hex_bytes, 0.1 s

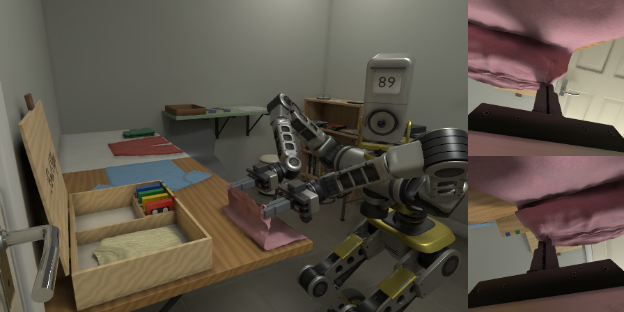R 3 336 851, -88 16 -45, 45 0 -89, 2. L 82 335 693, -89 16 -44, 44 0 -90, 2. Base. Camera 423, 0 27 96, 100 -1 0

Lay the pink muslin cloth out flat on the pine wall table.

8507FD7E08037D27FAF358547FD7E58017C8800FFF800800800
